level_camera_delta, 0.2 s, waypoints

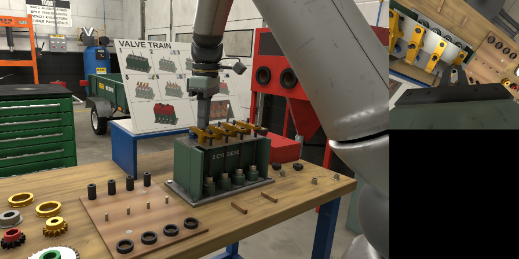R 30 176 735, 0 100 0, -35 0 -94, 16. Base. Camera 366, 1 26 97, 100 -4 0

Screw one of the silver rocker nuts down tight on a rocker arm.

R501501501501559500510 B500500500
